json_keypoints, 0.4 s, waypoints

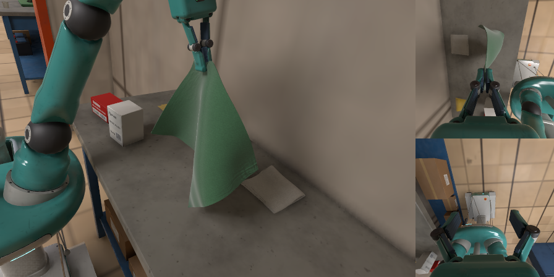R 555 -84 1114, 0 0 -100, 0 -100 0, 96. L 370 464 1299, 22 19 -96, 2 -98 -19, 2. Camera 781 163 1453, -65 54 -54, 57 81 11
{"right": {"points": [554.8, -84.4, 1234.1, 554.6, -26.4, 1114.1, 554.6, -142.4, 1114.1]}, "left": {"points": [342.9, 441.2, 1414.1, 369.9, 453.5, 1297.2, 369.3, 475.5, 1301.6]}}

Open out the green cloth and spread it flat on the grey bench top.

{"right": {"points": [554.4, -84.4, 1234.2, 554.3, -26.4, 1114.2, 554.3, -142.4, 1114.2]}, "left": {"points": [342.8, 441.2, 1414.2, 369.8, 454.7, 1297.6, 369.3, 474.3, 1301.5]}}
